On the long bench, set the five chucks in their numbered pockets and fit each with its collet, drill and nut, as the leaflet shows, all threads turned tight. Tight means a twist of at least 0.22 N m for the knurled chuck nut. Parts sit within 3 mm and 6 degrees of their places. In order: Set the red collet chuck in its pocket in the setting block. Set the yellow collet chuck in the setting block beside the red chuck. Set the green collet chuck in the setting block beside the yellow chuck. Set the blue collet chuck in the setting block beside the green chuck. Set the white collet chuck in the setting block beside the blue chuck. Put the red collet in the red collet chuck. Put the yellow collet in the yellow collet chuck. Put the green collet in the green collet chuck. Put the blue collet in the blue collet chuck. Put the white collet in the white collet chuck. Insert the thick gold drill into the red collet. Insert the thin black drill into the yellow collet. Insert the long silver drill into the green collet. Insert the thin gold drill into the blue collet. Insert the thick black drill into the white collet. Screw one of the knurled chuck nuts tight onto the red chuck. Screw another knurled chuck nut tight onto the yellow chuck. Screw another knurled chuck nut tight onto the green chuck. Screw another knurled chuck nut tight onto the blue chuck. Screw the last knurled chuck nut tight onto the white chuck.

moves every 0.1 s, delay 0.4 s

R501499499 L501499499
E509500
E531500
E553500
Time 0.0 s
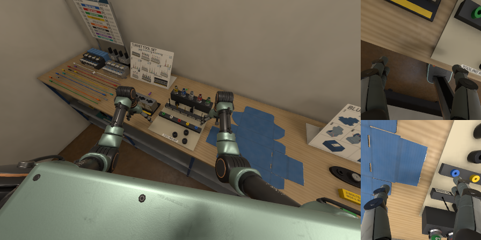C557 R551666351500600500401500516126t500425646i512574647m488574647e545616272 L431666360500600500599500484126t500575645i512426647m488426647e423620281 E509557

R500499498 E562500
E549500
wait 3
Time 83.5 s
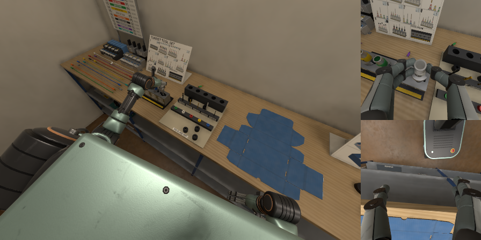C557 R575673245500600501409500542126t500425646i512574647m488574647e551618169 L466635412524563574595499470018t500517645i512482646m488480647e420616298 E524557

L501502498
hold
L500497498
hold
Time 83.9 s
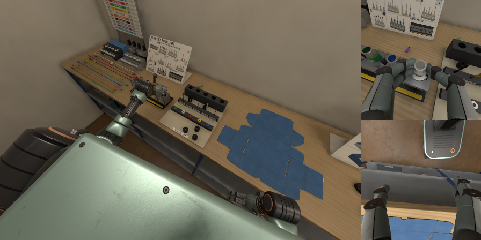C557 R575673245500600501409500542126t500425646i512574647m488574647e551618169 L466645412524563574595499470018t500517645i512482646m488480647e422618296 E524557

hold
hold
hold
hold
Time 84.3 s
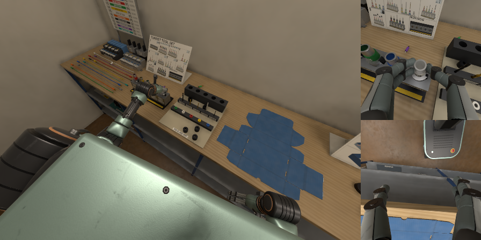C557 R575673245500600501409500542126t500425646i512574647m488574647e551618169 L466646412524563574595499470018t500517645i512482646m488480647e423619295 E524557

hold
L501497498
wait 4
L500497498499500501500
L500498498
L501498499499501501500
L501499499
L500499498
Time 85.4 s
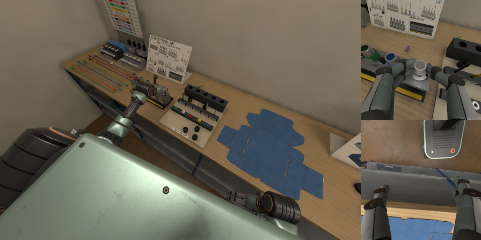C557 R575673245500600501409500542126t500425646i512574647m488574647e551618169 L466646412524563574595499470018t500517645i512483646m488480647e423619295 E524557

L499501498
L500501498
L500502498
L500502498t500484494i500512496m500515495
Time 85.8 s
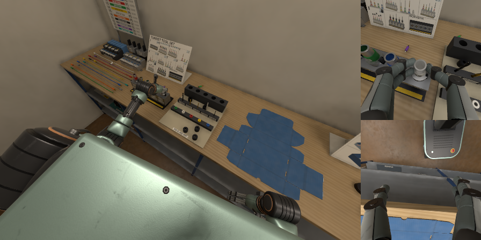C557 R575673245500600501409500542126t500425646i512574647m488574647e551618169 L466646412524565573595500469018t500517645i512483646m488480647e423618296 E524557

L500501498
hold
hold
hold
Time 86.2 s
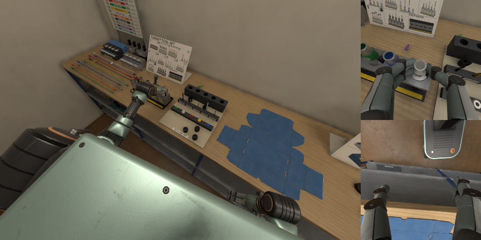C557 R575673245500600501409500542126t500425646i512574647m488574647e551618169 L466648412524565573595500469018t500517645i512483646m488480647e424619296 E524557

L500498499t500492497i500506498m500508498
Lt500500499i500501500m500501500
Lt500501500i500499500m500499500
Lt500502500i500497500m500497500
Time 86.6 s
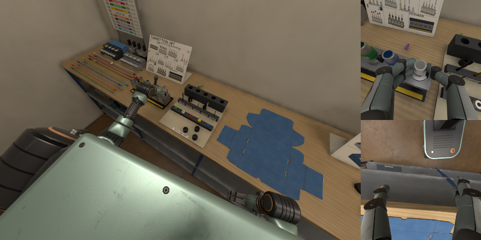C557 R575673245500600501409500542126t500425646i512574647m488574647e551618169 L466649412524565573595500469018t500517645i512483646m488480647e424619296 E524557

Lt500503500i500496500m500496500
L500499498t500509500i500492500m500493500
Li500494500m500496500
Lt500505500i500497500m500499500
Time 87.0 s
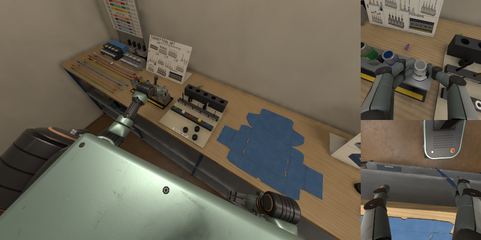C557 R575673245500600501409500542126t500425646i512574647m488574647e551618169 L466649412524564573595500469022t500519646i512481646m488478647e424619296 E524557

Li500499500
hold
L500495498
L500489498
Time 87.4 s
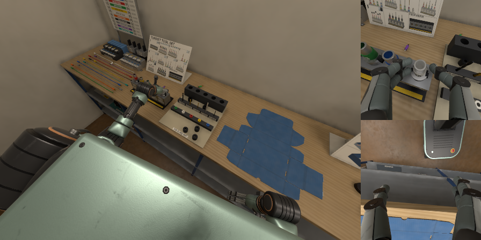C557 R575673246500600501409500542126t500425646i512574647m488574647e551618169 L466648412524564573595500469036t500527646i512474646m488473647e424619296 E524557

L500483499
L500481499
L501482499
L502487497499500501500
L504491496498500501500
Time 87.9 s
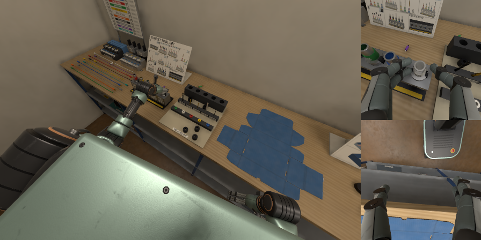C557 R575673246500600501409500542126t500425646i512574647m488574647e551618169 L466646412524565573595500469037t500527646i512474646m488473647e423619296 E524557

L506495494497500501500
L512497491495501502500
L519498486492502504500
L527499480489502505500
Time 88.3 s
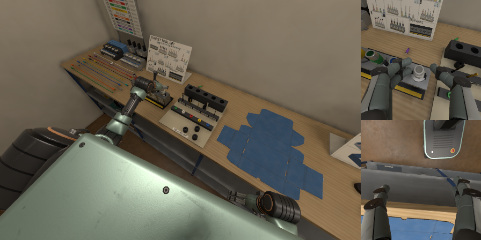C557 R575673245500600501409500542126t500425646i512574647m488574647e551618169 L467640412523565572595500469037t500527646i512474646m488473647e422617298 E524557

L534501474485503506500
L537501471483503507500
L538500471483503507500
L539501471483503507500
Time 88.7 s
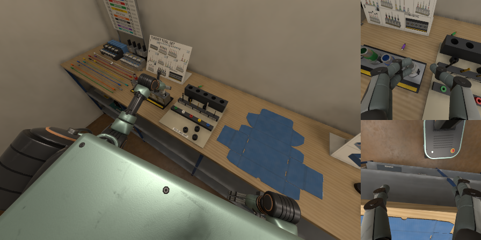C557 R575673245500600501409500542126t500425646i512574647m488574647e551618169 L473639407521573565595501468037t500527646i512474646m488473647e427618299 E524557

L538501471483503507500
L537501471483503507500
L537501471483503507500
L534502474485503506500
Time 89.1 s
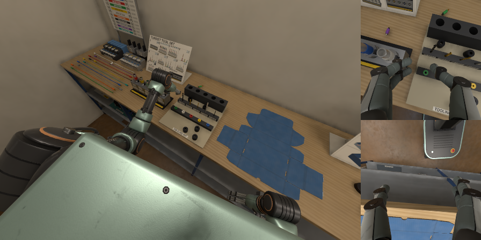C557 R575673246500600501409500542126t500425646i512574647m488574647e550618169 L488641395516588546593502463037t500527646i512474646m488473647e446620301 E524557

L529501478487503505500
L523501482489502504500
L518502486492501504500
L513505489494501503500
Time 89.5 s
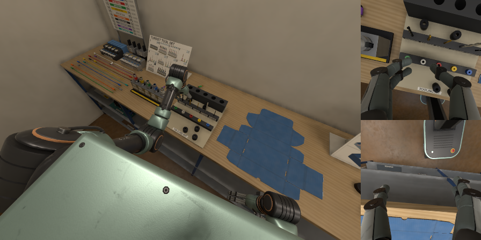C557 R575673245500600501409500542126t500425646i512574647m488574647e550618169 L504642383508597522591502459037t500527646i512474646m488473647e466616303 E524557

L511507490494501502500
L509510492495501501500
L508513493497501501500
L505516495498500501500
